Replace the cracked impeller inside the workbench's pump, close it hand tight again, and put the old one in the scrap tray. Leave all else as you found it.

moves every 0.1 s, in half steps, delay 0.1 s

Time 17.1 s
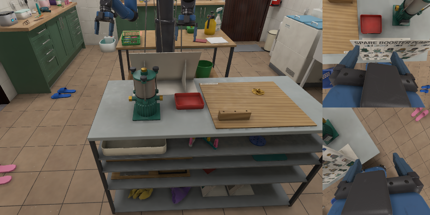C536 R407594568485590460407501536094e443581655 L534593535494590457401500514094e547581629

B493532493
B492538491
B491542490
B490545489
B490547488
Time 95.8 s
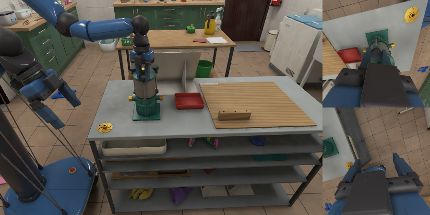C536 R432593364543590496489500401094e338581374 L479610453500600500402500522030e401554469

L500498500502390501500
L500498500500392500500
L500498500500392500500
L500498500500390500500
L502498501500390500500
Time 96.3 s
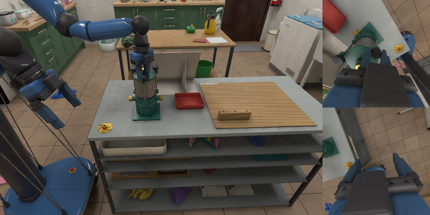C536 R432593364543590496489500401094e338581374 L479610453500600500432500427030e401555469

L502498501500392500500
L502498501500390500500
L502498501500390500500
L502498501500392500500
L502498501500392500500
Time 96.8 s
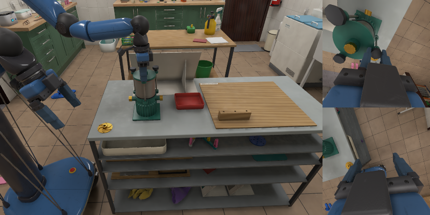C536 R432593364543590496489500401094e338581374 L479610453500600500529500404030e401555469

L502498501500390500500
L502498501500390500500
L502498501500390500500
L502498501500390500500
L502498501500390500500
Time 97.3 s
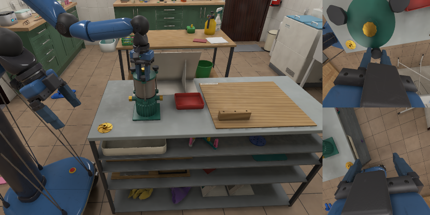C536 R432593364543590496489500401094e338581374 L479610453500600500597500478030e401555469

L501498503500392500500
L501498503500392500500
L501498503500392500500
L501498503500402500500
L501498503500420500500
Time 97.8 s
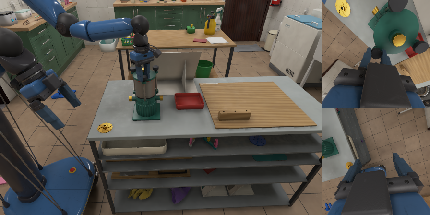C536 R432593364543590496489500401094e338581374 L479610453500600500570500572030e401555469

L499498502500454500500
L499498502500484500500
hold
hold
L499498502500500500514
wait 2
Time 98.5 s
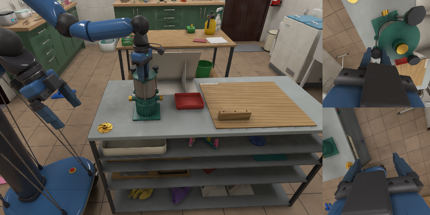C536 R432593364543590496489500401094e338581374 L479610453500600500546500589030e401555469

hold
L500500500
hold
L500500500500526500500
L498500499500570500500
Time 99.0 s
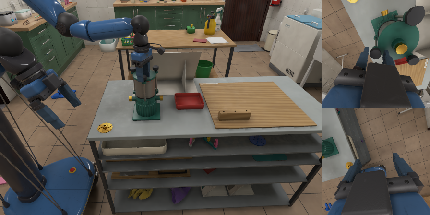C536 R432593364543590496489500401094e338581374 L479610453501600500548500588044e401555469

L498500499500598500500
L500498500500608500500
L500498500500610500500
L500500500500610500500
L500500500499608502500
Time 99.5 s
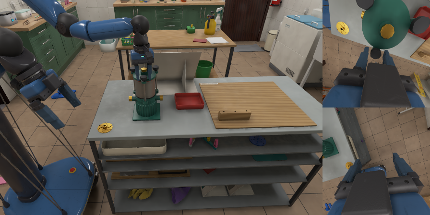C536 R432593364543590496489500401094e338581374 L479610453501600500599499512044e401555469

L500498500499608502500
L500498500500608500500
L497500501500610500500
L497500501500610500500
L500500500498608499500
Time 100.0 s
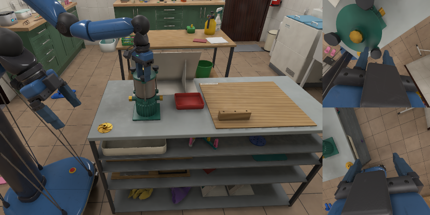C536 R432593364543590496489500401094e338581374 L479610453500600500560500420044e401554469

L500500500498608499500
L500500500500610500500
L500500500500610500500
L500498500500608500500
L498498499500608500500
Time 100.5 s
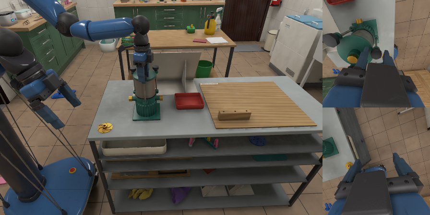C536 R432593364543590496489500401094e338581374 L479610453500600500461499408044e401554469

L498500499500608500500
L500500500500610500500
L500500500500610500500
L500500500500608500500
L499500502500608500500
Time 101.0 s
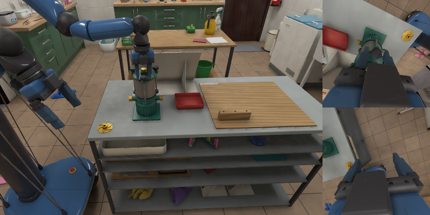C536 R432593364543590496489500401094e338581374 L479610453499600500401499488044e401554469

L500498500498610499500
L500498500498610499500
L500500500500608500500
L499500502501608498500
L500498500498602499500
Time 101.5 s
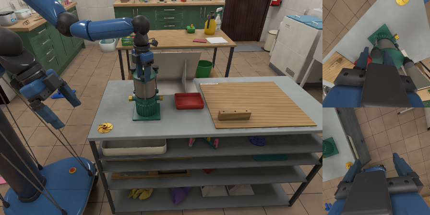C536 R432593364543590496489500401094e338581374 L479610453500600500439500579044e401554469

L498500499500592500500
L500498500500564500500
L500500500500528500500
hold
hold
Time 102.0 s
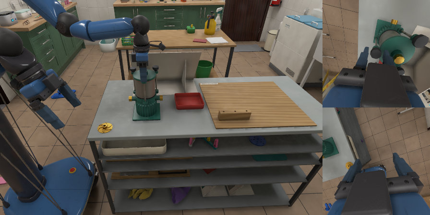C536 R432593364543590496489500401094e338581374 L479610453500600500494500600044e401554469

L498500499500500500460
L498500499500500500460
L500498500500500500460
hold
L500498500500500500469
hold
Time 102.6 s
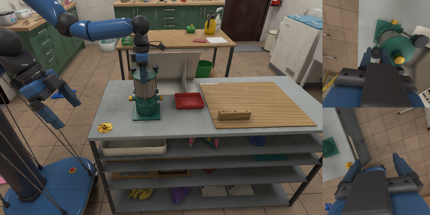C536 R432593364543590496489500401094e338581374 L479610453500600500494500600030e401554469

L500498500500476500500
L500498500500430500500
L500498500500400500500
L500498500500392500500
L500498500500392500500
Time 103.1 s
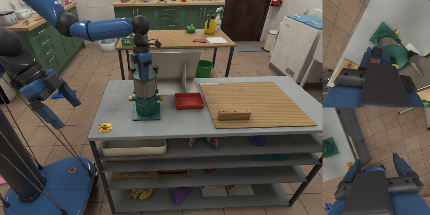C536 R432593364543590496489500401094e338581374 L479610453500600500442500581030e401554469

L500498500500392500500
L500498500500390500500
L500498500502390501500
L500498500502392501500
L500498500500392500500
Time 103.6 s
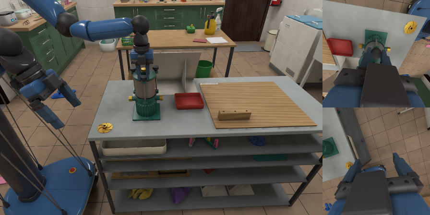C536 R432593364543590496489500401094e338581374 L479610453500600500400500491030e401554469

L500498500500390500500
L500498500500390500500
L502498501500390500500
L502498501500390500500
L502498501500390500500
